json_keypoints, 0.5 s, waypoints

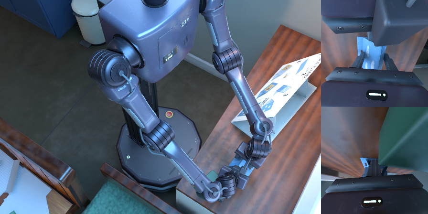R 494 -12 17, -2 65 -76, -98 -18 -12, 0. L 484 32 32, -12 3 -99, -99 -6 12, 57. Base. Camera 567 -520 1425, -33 33 -88, 75 66 -4
{"right": {"points": [496.5, -90.1, 108.2, 503.8, -10.6, 18.0, 484.3, -14.2, 15.5]}, "left": {"points": [498.1, 28.8, 151.6, 446.1, 29.6, 36.8, 522.0, 34.0, 28.0]}, "base": [0.0, 0.0, 0.000]}

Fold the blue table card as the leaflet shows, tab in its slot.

{"right": {"points": [494.4, -88.7, 101.7, 500.7, -11.1, 9.8, 481.1, -14.7, 7.6]}, "left": {"points": [501.0, 29.7, 147.5, 447.7, 30.2, 32.6, 528.5, 35.3, 24.0]}, "base": [0.0, -0.1, 0.000]}
